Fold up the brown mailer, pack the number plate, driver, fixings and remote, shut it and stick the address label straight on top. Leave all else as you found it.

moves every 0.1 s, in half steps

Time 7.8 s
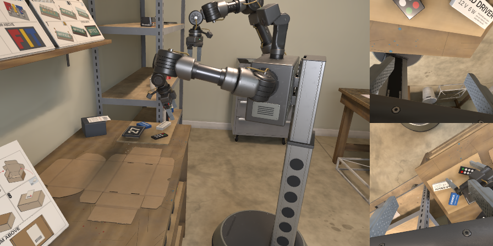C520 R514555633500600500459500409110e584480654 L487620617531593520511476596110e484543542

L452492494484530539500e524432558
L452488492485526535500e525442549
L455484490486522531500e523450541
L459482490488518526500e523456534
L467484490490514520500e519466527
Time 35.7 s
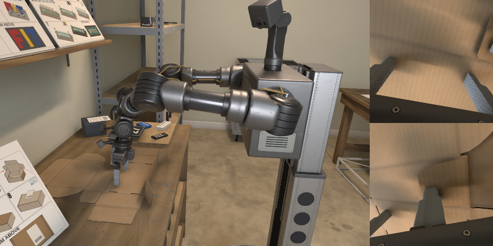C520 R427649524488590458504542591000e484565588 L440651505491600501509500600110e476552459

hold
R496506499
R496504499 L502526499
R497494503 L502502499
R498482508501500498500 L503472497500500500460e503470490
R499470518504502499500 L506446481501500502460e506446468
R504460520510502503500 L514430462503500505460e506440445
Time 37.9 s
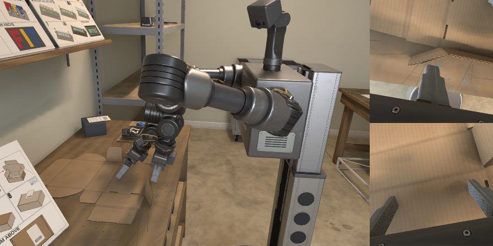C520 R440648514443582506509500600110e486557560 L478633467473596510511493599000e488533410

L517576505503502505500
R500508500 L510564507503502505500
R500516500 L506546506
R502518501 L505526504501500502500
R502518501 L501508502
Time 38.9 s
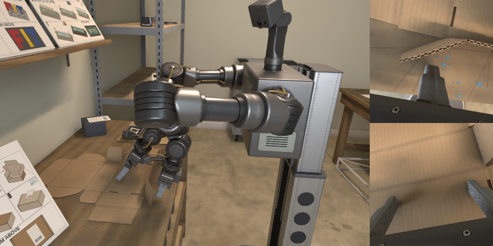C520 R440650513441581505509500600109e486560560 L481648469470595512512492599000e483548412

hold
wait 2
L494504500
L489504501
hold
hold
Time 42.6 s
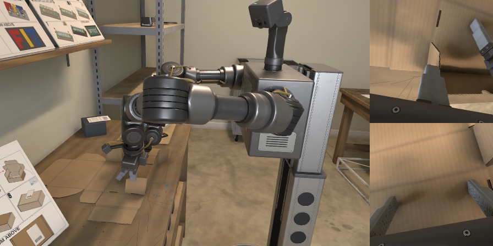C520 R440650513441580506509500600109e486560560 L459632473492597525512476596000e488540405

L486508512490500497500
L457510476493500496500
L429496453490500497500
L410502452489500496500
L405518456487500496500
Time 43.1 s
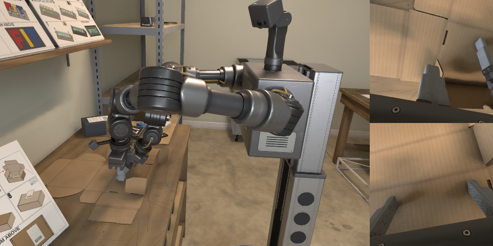C520 R440650513441581506509500600109e486560560 L447632467495599516511485598000e485539412

L404532458485498495500
L405538461487498496500
L409550468487500496500e468552578
L419562477487500496500e468572584
L447564490489500496500e477568576
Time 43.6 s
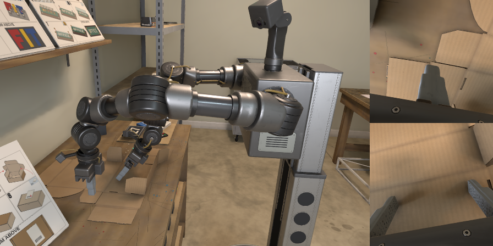C520 R440650513441581506509500600109e486560560 L426640458499600505510495599000e477550431

L470554501490500499500e485550550
L488534505e496526528
hold
L494506500
hold
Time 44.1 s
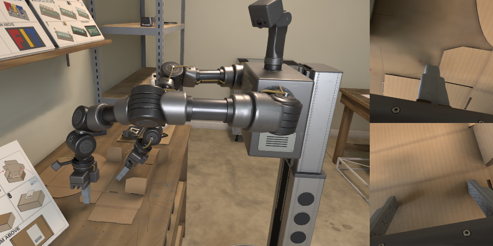C520 R440650513441581506509500600109e486560560 L421648458500600500510500600000e475557438

hold
hold
L496506501
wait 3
L492514500
L492520500
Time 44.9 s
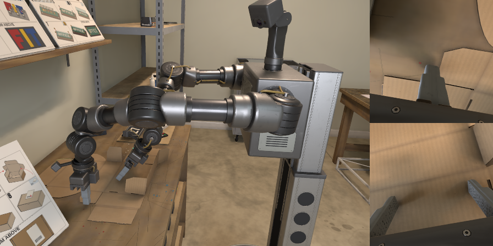C520 R440650513441581506509500600109e486560560 L421649458500600500510500600000e475557438

L493522502
L493518502
L495512503
L497506503
L496506507
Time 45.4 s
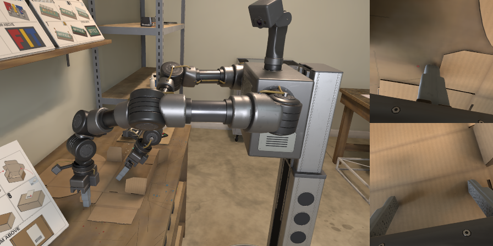C520 R440650513441581506509500600109e486560560 L421652458500600500510500600000e475559439

L495506509
L495506509
L496506511
L496502511
L496496513
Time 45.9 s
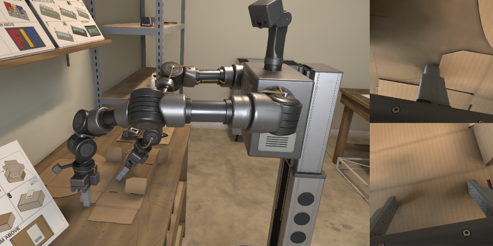C520 R440650513441581506509500600109e486560560 L421652459499600499509501600000e475559440

R499532502 L496490513
L496486513
L497484516
L497484516
L496482520504500501500
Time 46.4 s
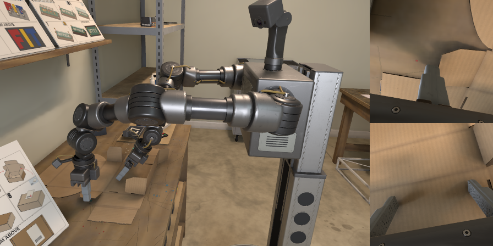C520 R440650513441581506509500600109e486560560 L421647460499600499509502600000e475556440

L497480524503500503500
L498478529503502505500
L497480530505502506500
L498484535507502504500
L496492541509502505500
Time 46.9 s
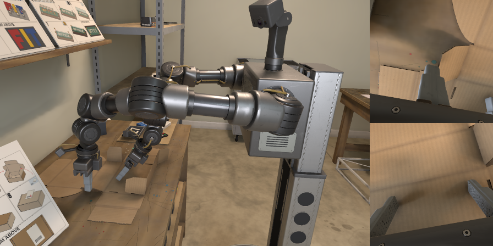C520 R440650513441580506509500600109e486560560 L421639464494600500509501600000e476550437

L498500554516502503500
L499506571527502502500
L500506567530502499500
R499532502 L503500559532502497500
L503508557532502497500
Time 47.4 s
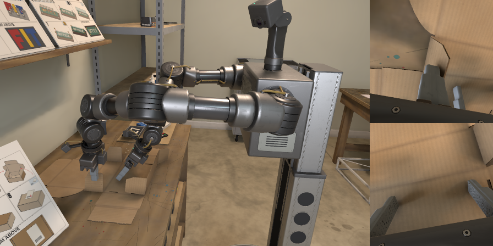C520 R440650513441581506509500600109e486560560 L422639479493598520511480597000e476552433

L501518557532504497500
L501532552530504497500
L499540544526502496500
L499538531
L498534520
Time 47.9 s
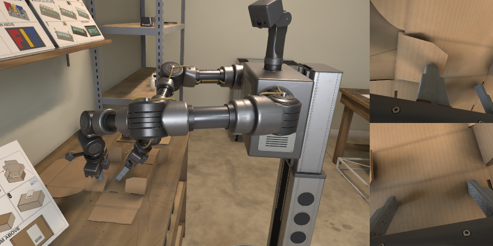C520 R440650513441581506509500600109e486560560 L424646491496591542512458590000e476563429

L496526513502500501500
L496518507
L494494492500500500500
L494472479496500499500
L491466468490498499500
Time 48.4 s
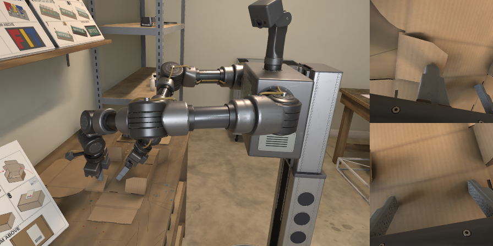C520 R440650513441581506509500600109e486560560 L424644490496591541512460591000e476563429

L492474466483498501500
L492480466479498500500
L486482462479498502500
L468492448477498508500
L445504439473496515500
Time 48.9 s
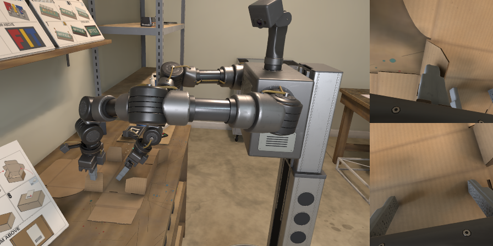C520 R440650513441581506509500600109e486560560 L419639478490597523512478597000e476554431

L426516463471494518500
L420522494473494519500
L445522521476496516500
L478516531482498511500
L493512523
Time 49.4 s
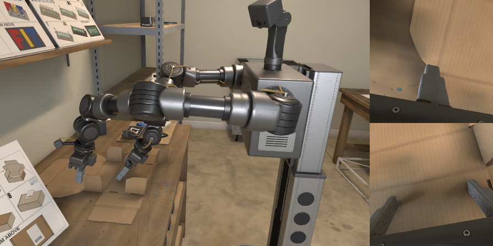C520 R440650513441581506509500600109e486560559 L408642479477597503510500600000e475556448

L495508509497500503500
hold
hold
L500504500
L504504499
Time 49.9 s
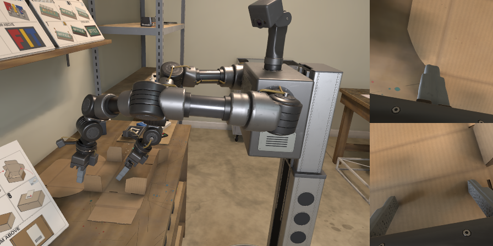C520 R440650513441581506509500600109e486560560 L408642480475597502509500600000e475556448

L504506499
L502506499
L504500499
L508494500
L511490499
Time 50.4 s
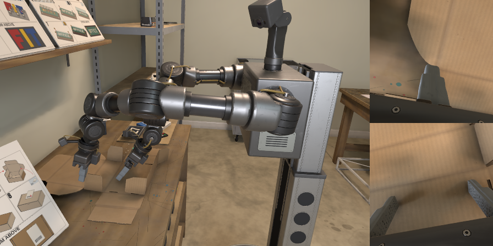C520 R440650513441581506509500600109e486560560 L410641480475597502510500600000e475554445

L513486498
L515484498e505472483
L520484498
L528488498501500498500
L532490497500500500500
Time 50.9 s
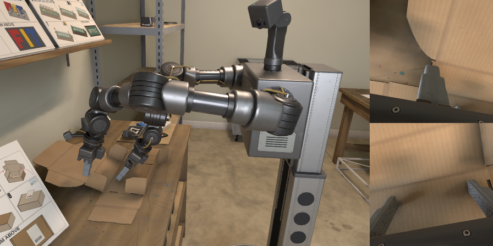C520 R440650513441581506509500600109e486560560 L414635479474596502509500600000e476548440

L541492496501500504500
L545494495500500506500
L548500494500500508500
L547504496501500509500
L547512496501500509500
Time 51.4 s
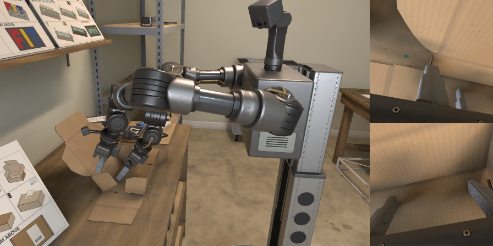C520 R440650513441581506509500600109e486560560 L427631479463593503509500600000e479543428

L544518495501500509500
L537522495500500506500
R502528501 L528524496501500502500
R508504500 L516522496500500500500
R518476501500500494460
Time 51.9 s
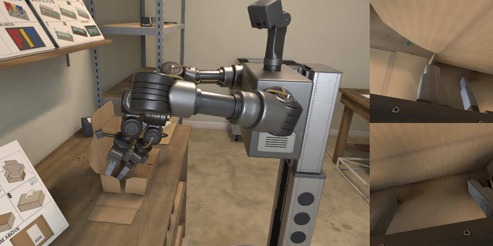C520 R441650513442581506509500600110e486559560 L434633478457590504509500600000e480543422

R531442516500500494460 L500512500
R543418532500502494460
R547424550499502491460e504422549
R545442564499500491460e508420555
R534478580500500492464e505450571
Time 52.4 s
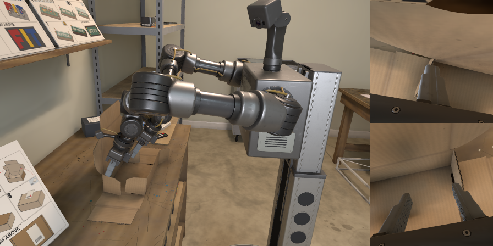C520 R451632525447584505509500600056e486542571 L434633478457590504509500600000e480544423

R521514582500500492500e499492577
R494554561499500491500e492536560
R469578532499500491500e488570540
R465576512500500492500
R472556504
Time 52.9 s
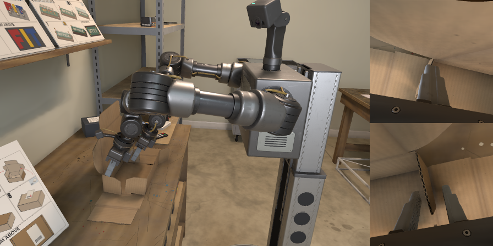C520 R448646536453588505510500600034e485551584 L434633478457590504509500600000e480543423

R485528500
R496510499500500500500
hold
R500500500
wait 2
R500500500
R502498499
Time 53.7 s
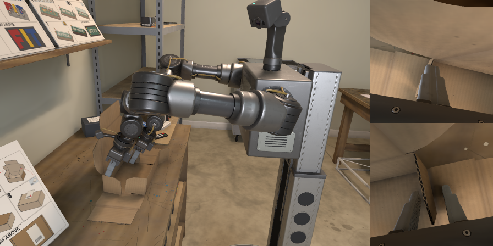C520 R446649536453588505510500600034e484554584 L434633478457590504509500600000e480544423

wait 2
R500500500
hold
R500500500499500498500
R496502499497500489500
R492504498499500483500
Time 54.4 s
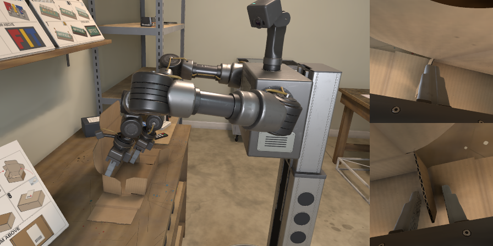C520 R447649536456590504510500600034e484554584 L434633478457590504509500600000e480544423

R494504498500500487500
hold
R500500500
R500500500500500500466
hold
hold
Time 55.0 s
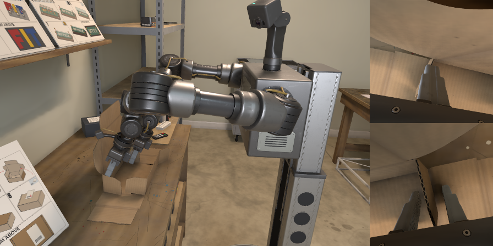C520 R446649536461592504510500600032e484554584 L434633478457590504509500600000e480544423

hold
hold
hold
R500502500499500502500
R500504500501500511500
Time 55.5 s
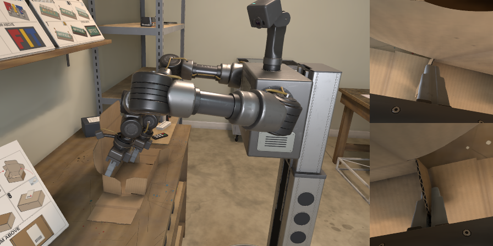C520 R446649536461592504510500600003e484554584 L435633478457590504509500600000e480544423

R500508500501500517500 L501500498
R500514500502500513500 L505482497
R500522500 L513468485499500496500
R502530501 L521474446498500487500
R502536501 L522494408498500479500
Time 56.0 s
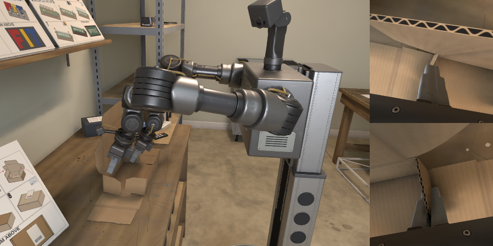C520 R446650536453588505510500600003e484555583 L438628473461592503509501600000e482540418

L517518390498500472500e532500424
L509532390498500472500
L500540398497500474500
L499548399498500472500
L500560404496500472500
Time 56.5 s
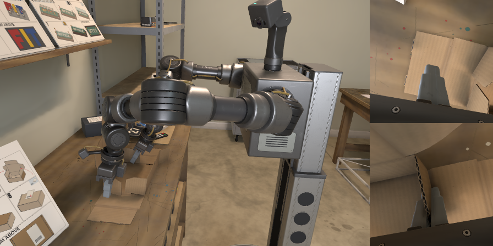C520 R446650536452588505510500600003e484556583 L441636445484599502509500600000e489544402

L499566420497500474500
L499562456498500480500
L498552485498500487500
L498530499
L496510501499500498500
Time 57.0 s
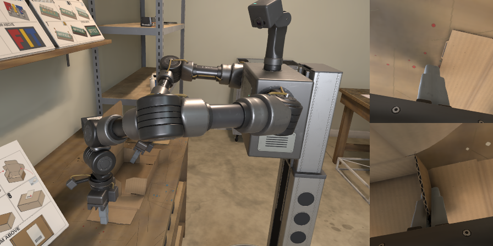C520 R446650536452588505510500600003e484556583 L442649434500600500510500600000e487552403

hold
hold
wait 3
L496500501
hold
hold
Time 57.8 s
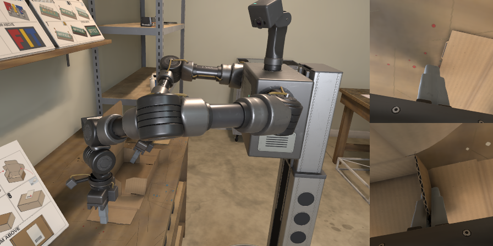C520 R446650536452588505510500600003e484556583 L442649434500600500510500600000e487552403

L498504501
hold
L494510500500502500500
L490516499500504500500
L489518501
L493516502
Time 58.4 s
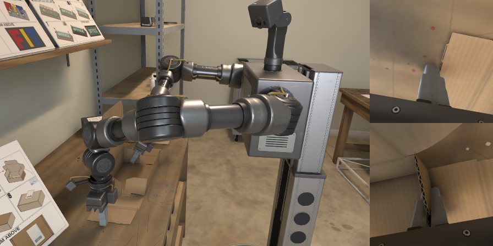C520 R446650536452588505510500600003e484556583 L441651434500600500511500599000e486553404

L497512503
L496508505
L496504507
L497504510
L497504510
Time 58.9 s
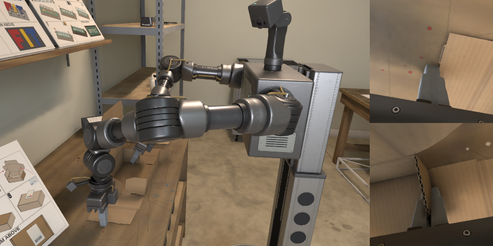C520 R446650536452588505510500600003e484556583 L441652435500600500511500599000e485554405

L497504510501502498500
L497500510e499492504
R502530501 L497494510e498490506
L496488511504500499500e503488497
L496486511509500499500
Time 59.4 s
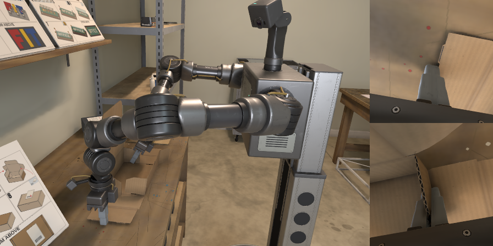C520 R446650536452588505510500600003e484556583 L441651435500600499512501599000e485552405

L498482514515502498500
L497480516521502498500
L497482518525502499500
L497482522529502502500
L498482529532502506500
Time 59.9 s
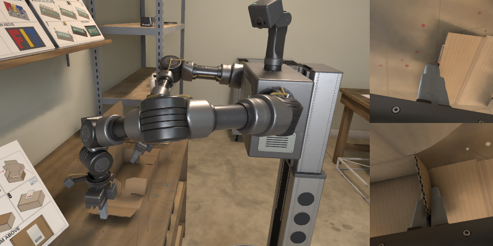C520 R446650536452588505510500600003e484556583 L441645437500599516512484598000e490551397

L497482537535502509500
L497486543537504509500
R502530501 L497488549537506509500
L500492546529506507500
L504490535520504508500
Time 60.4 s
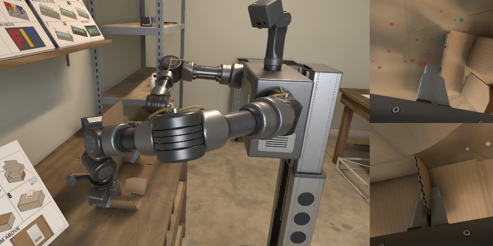C520 R446650536452588505510500600003e484556583 L442640446493589544517458589000e498556386

R502530501 L504494520
L501498509503500503500
L498502506502500501500
hold
hold
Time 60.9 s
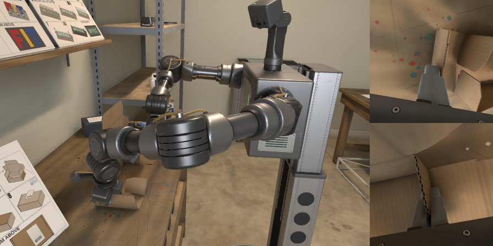C520 R446650536452588505510500600003e484556583 L443639448490587548519454587000e500557384

L499484516509502505500
L500466534517504512540
L500458540518504516540
L498460539516504515540
L497468543512502516540
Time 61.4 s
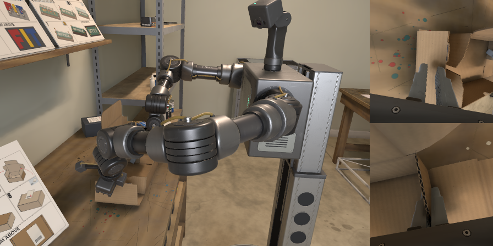C520 R446650536452588504510501599003e484556584 L443631456483579558526447580022e504558380

L496482547506502514540
L497498551501500509536e486496510
L496510555501500504500
L496524555502500507500
L495530551501500509500
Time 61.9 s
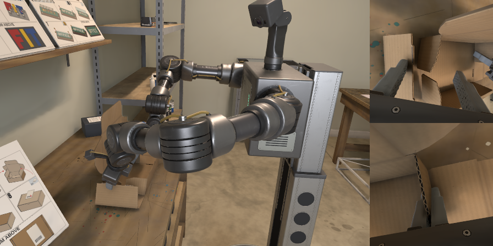C520 R446650536452588505510500600003e484556583 L443630469475576560532448579073e501559383

L495526549502500507500
L496516547503500505500
L496510547501500504500
L495510542499500504500
L492514527490494505500
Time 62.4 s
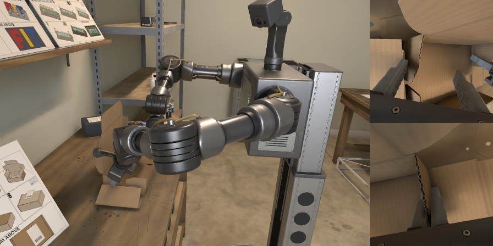C520 R446650536452588505510500600003e484556583 L443634481471574560534449579073e495563389

L491516510479488508500
L490518499474486511500
L489518496472484510500e472474544
L486520491472484510500
L484520491472484510500
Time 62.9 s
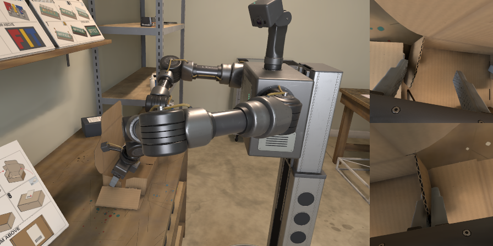C520 R446650536452588505510500600003e484556583 L442638482458582538527471592071e488558400

L485524489472482510500
L482528482472482510500
L479530475471482512500
L475530467471480512460
L481528467479486506460
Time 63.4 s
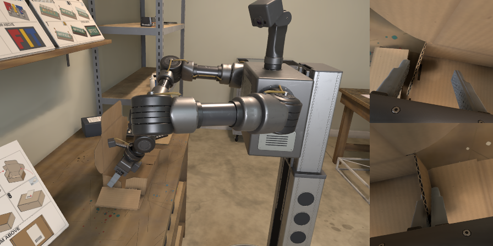C520 R446650536452588504510500600003e484556583 L438640481444582512515495599066e480555417

L489524469489492501460
L493514481498496499460
L494508492498498499476
hold
R501530502 L495504503499500498500
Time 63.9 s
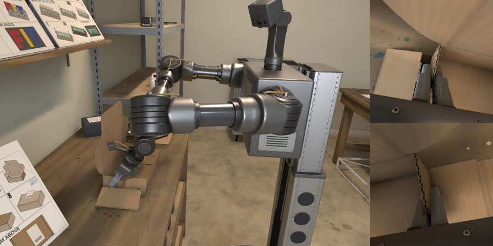C520 R446650535452588505510500600003e484556583 L437643477442581507512500599005e480556418

L496504501
hold
hold
hold
hold
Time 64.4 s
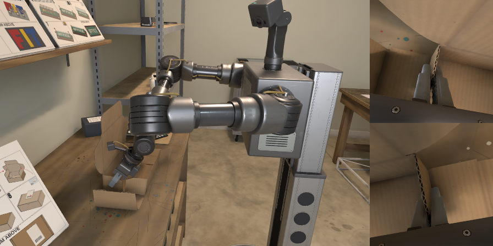C520 R446650535452588505510500600003e484556583 L437643477443582507512500599005e479556418

L498504499
hold
hold
R501530502 L496504499
hold
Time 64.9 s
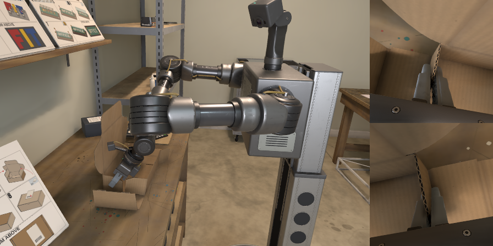C520 R446650535452588505510500600003e484556583 L437643477443582507512500599005e480556418

hold
L496506501500500500497
L496512501
L496518501
L496526499
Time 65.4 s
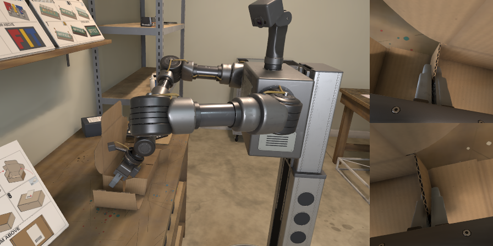C520 R446650535452588505510500600003e484556583 L437643477442581507512500599003e480556418

L496534499e499516504
L496542499e496522505
L496546499e499524504
L496548499
R501530504499500496500 L496548499
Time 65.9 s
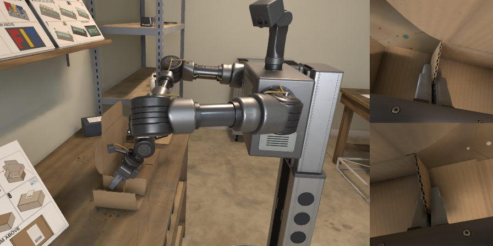C520 R446650535452587505510500600003e484556583 L437645477443582507512500599003e479557419

L496548499
L496546499
hold
hold
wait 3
L496546499
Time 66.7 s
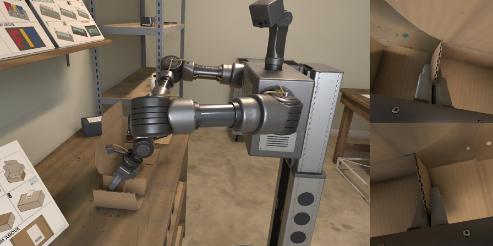C520 R446650536451587505510500600003e484556583 L437646477445583506512500599003e479558419

R501530502
L496546499
hold
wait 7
L496528499
L497510497
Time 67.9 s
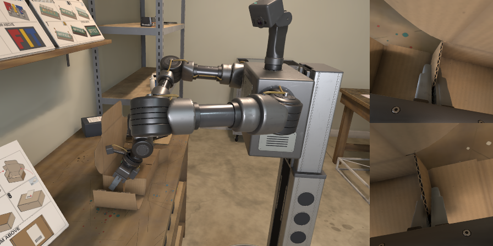C520 R446650536452587505510500600003e484556583 L437647477446584506512500599003e479558419

L498496499
L498482499
R501530504 L496480501
hold
hold
